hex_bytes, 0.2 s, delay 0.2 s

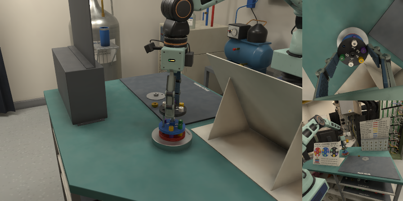R 64 342 732, -1 100 1, 25 0 97, 83. Base. Camera 470, 0 41 91, 100 0 0

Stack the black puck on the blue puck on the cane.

8008008D9800800800795800800800
